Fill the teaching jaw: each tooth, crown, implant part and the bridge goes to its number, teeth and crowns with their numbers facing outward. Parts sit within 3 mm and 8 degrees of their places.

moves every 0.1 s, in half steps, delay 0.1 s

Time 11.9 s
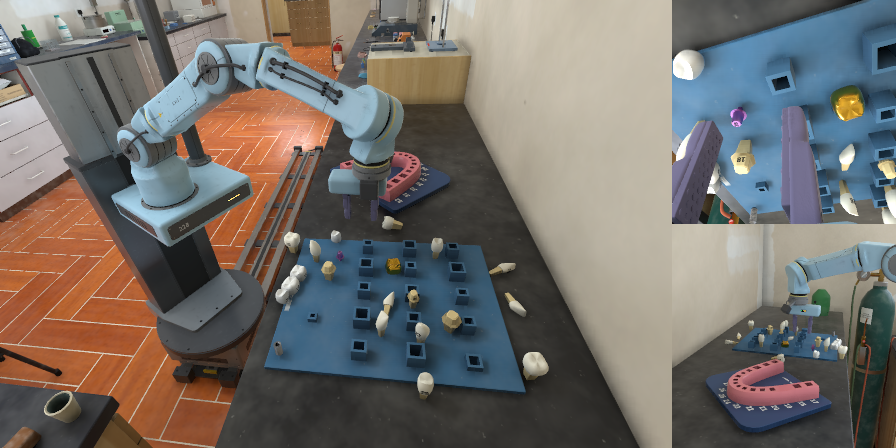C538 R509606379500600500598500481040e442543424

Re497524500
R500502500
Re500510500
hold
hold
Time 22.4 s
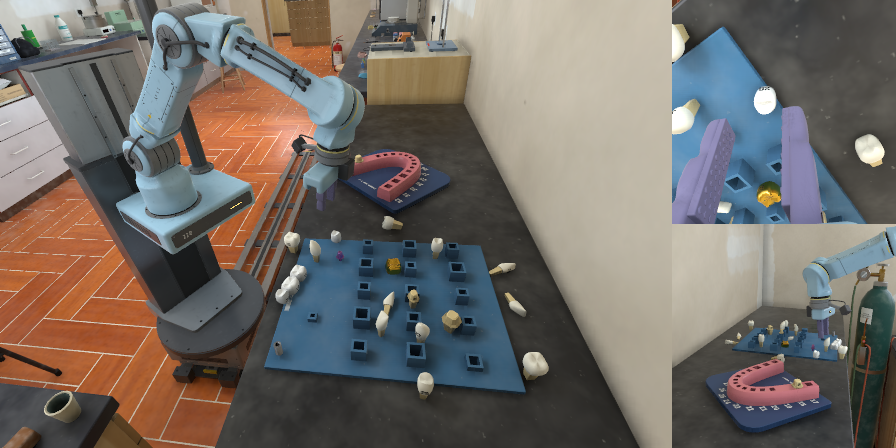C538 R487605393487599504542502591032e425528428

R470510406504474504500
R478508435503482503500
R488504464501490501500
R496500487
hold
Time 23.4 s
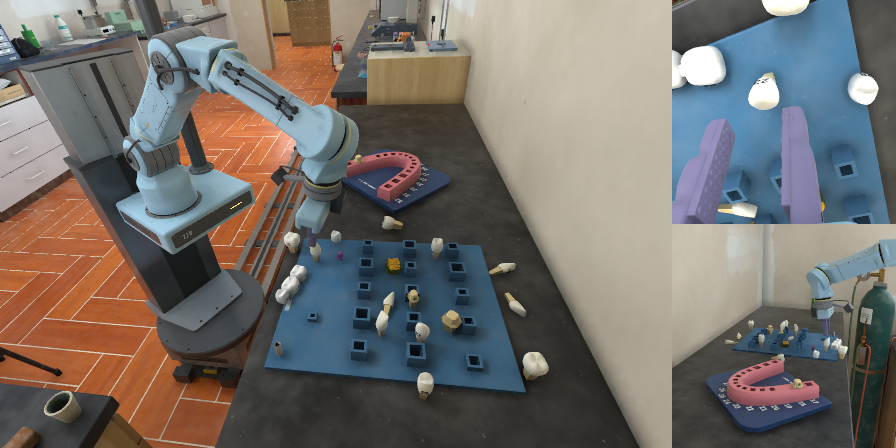C538 R482610374484599505526499596032e425536414

R496526501
R496526501
R496524501
R496522499
R497516497
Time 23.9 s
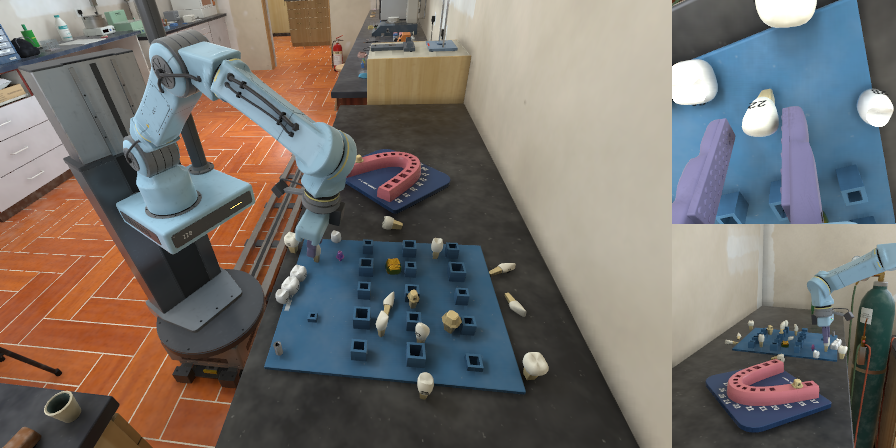C538 R481616374484599505526499596032e426538413

R497508494
hold
hold
R500500500500500500468
hold
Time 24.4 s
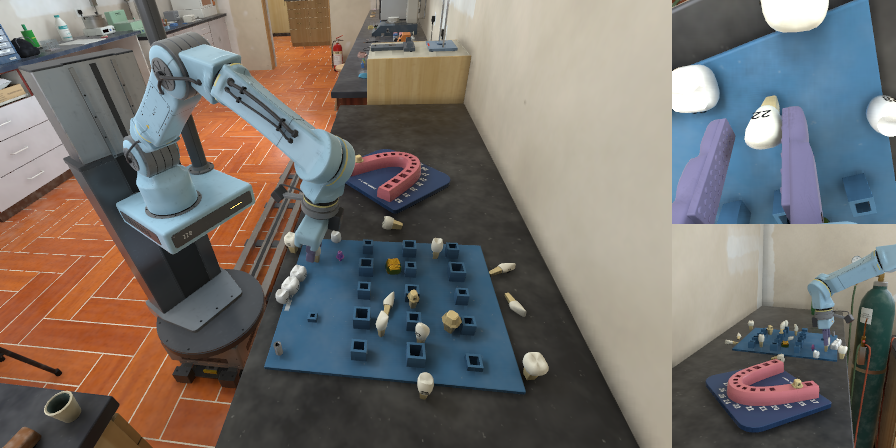C538 R481618373484599505526499596032e426538413

hold
hold
hold
hold
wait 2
R501494501
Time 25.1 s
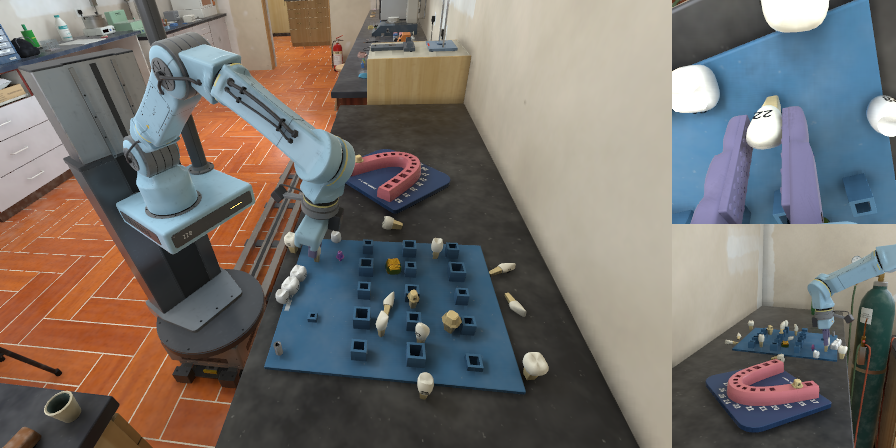C538 R481618373484599505526499596019e426538413

R501488504
R505480511500504500500
R514476523500510500500
R526474544499518499500
R536472566499526499500
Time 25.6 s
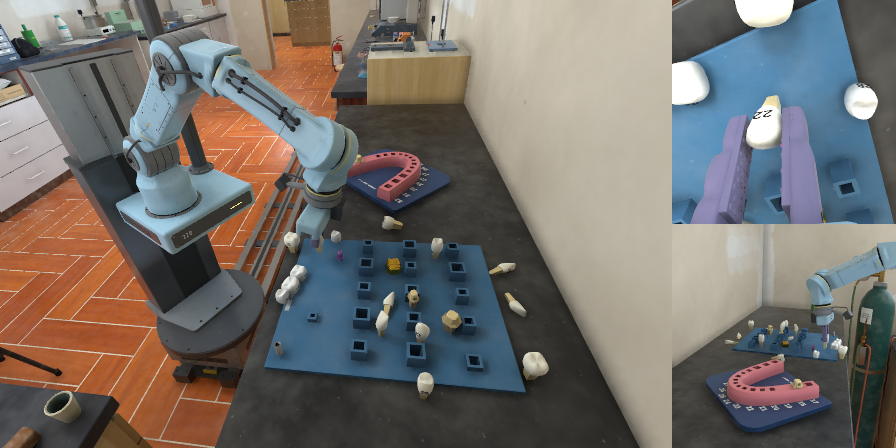C538 R483614377485599506532499595019e426537415

R547474586499532499500
R555480600499538499500e519492546
R559486607499542499500
R559488607499542499500
R563490611500542500500
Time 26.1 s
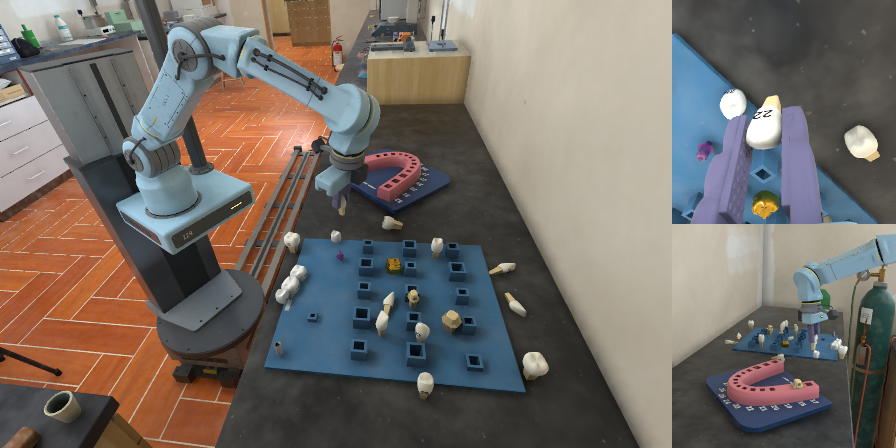C538 R497608402489599509562500578019e431534427

R562492610501542499500
R562492610501544499500
R561494611500544500500
R562496613500544500500
R561496611503542500500
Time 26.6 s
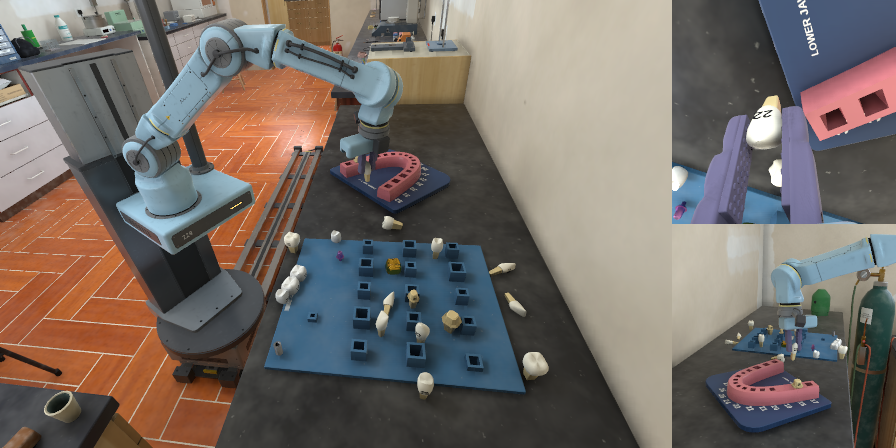C538 R514606433493599513588500547019e439537443

R561498611503544500500
R561502606503542500500
R558502606503540500500
R552504597503538500500
R540506573503528500500
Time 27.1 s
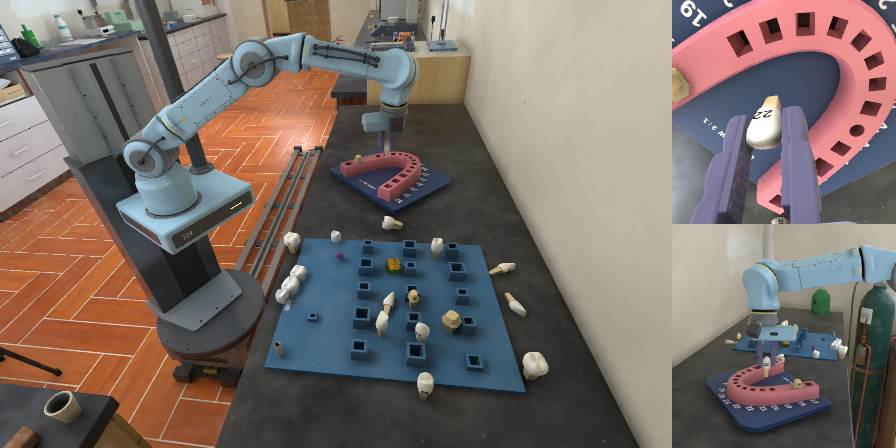C538 R530605463498599516600500509019e449547459

R525506543503518500500
R512504519
hold
hold
hold
R501506499
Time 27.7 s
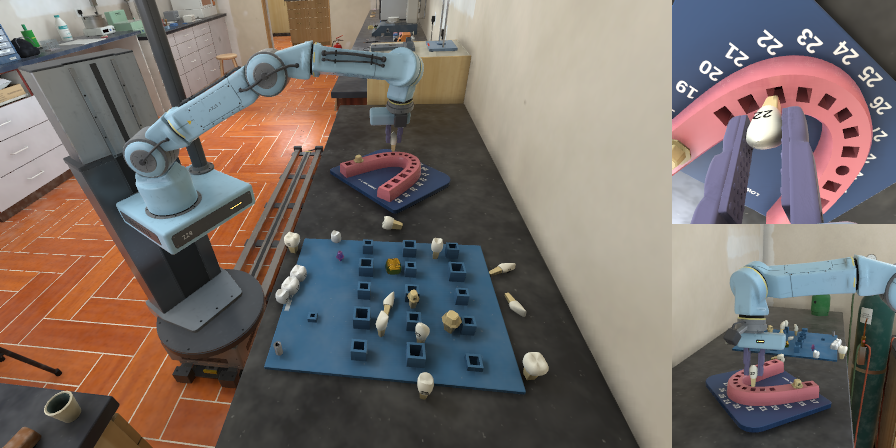C538 R535606471500598518600500497019e454555464

R501512499
R500514500
R500514500
R500516500
R500518500
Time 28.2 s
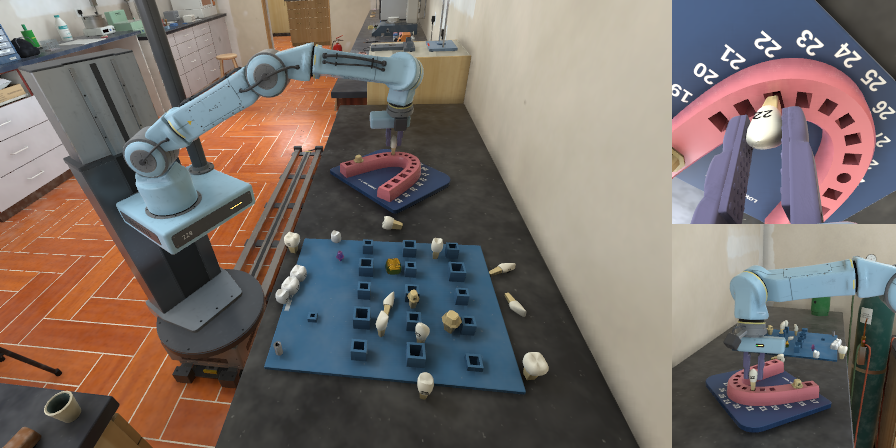C538 R535609471500598518600500498019e454555464

R500520500
R500520500
R500516500
R500510500
hold
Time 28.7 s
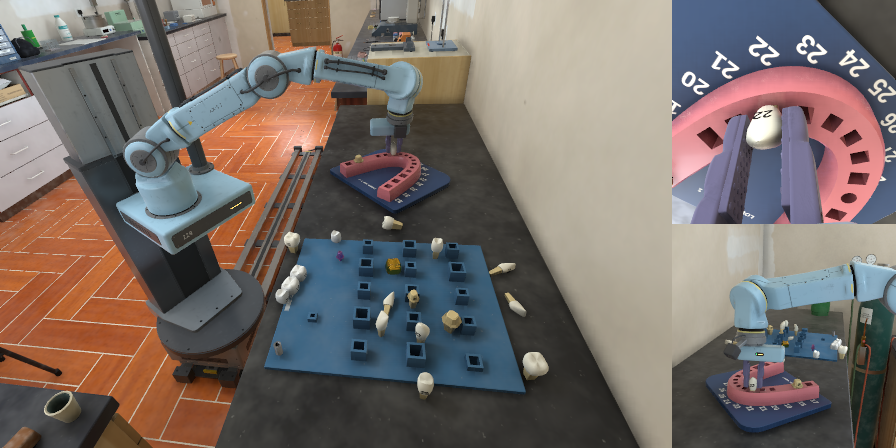C538 R535614471500598518600500497019e454556464

hold
R500502500500500500510
R500502500500500500508
hold
hold
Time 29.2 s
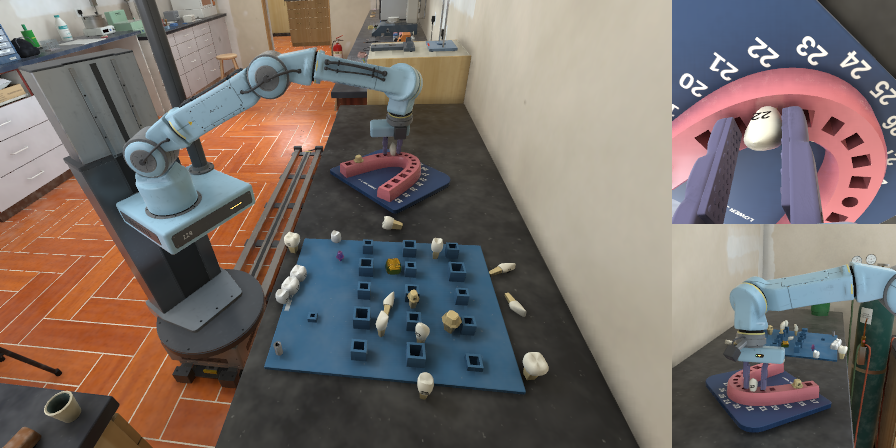C538 R535615471500598518600500497027e454556464

hold
R501496499
R503490500
R503478500
R501468499
R492462486499494499500
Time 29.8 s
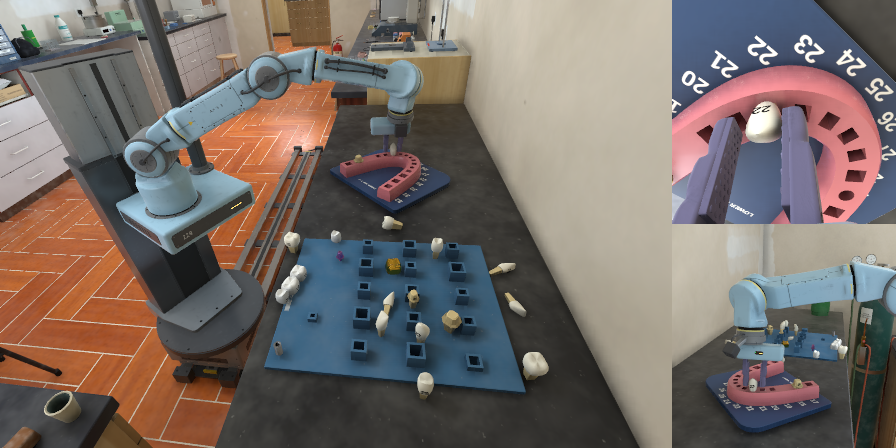C538 R536612471500598518600500497027e454556464

R479464473499488499514
R458476451497480497500
R443490430496474496500
R430496417494468494500
R426500410493464496500
